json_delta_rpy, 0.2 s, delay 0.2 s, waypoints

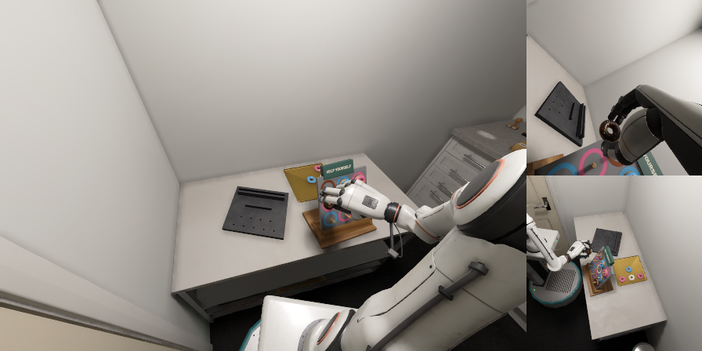R 511 -32 251, 58 37 -73, 12 84 52, 47, tips 21 30 176, 33 99 178, 9 99 178, -14 58 89, -30 56 81. Base. Head 8 45. Camera 22 166 848, 71 10 -70, 13 -99 0

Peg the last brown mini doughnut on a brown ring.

{"arm": {"position": {"x": 25.2, "y": -37.0, "z": 15.0}, "rotation": {"roll": -5.0, "pitch": -11.5, "yaw": 9.8}, "grip": 0.32, "thumb": {"thumb_x": -0.4, "thumb_y": 2.6, "thumb_z": 0.4}, "index": {"index_x": 0.5, "index_y": -1.7, "index_z": 0.3}, "middle": {"middle_x": 0.1, "middle_y": 0.5, "middle_z": -0.5}, "ring": {"ring_x": -0.2, "ring_y": 0.4, "ring_z": 0.3}, "little": {"little_x": 0.1, "little_y": 0.0, "little_z": 0.4}}, "base": {"forward": -0.4, "left": -0.4, "turn_left": 0.0}}
